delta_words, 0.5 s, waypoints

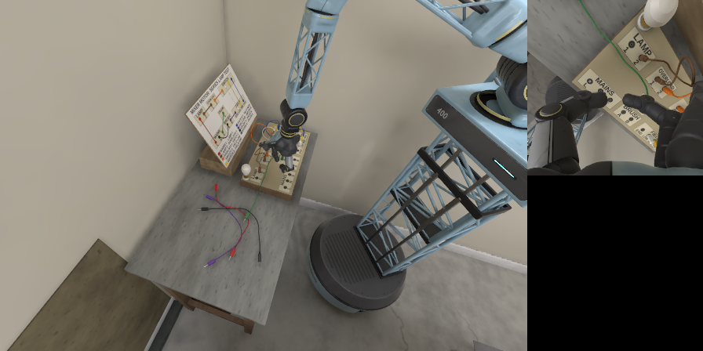R 116 787 678, -7 100 -1, -45 -3 89, 23, tips 0 -24 158, 30 124 157, 0 22 160, -30 125 157. Base. Camera 1732, 5 79 61, 100 -6 0

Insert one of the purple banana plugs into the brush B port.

R left 51 up 10 near 73 ccw 36 tipleft 4 close 1t500499500m500500500r500499501
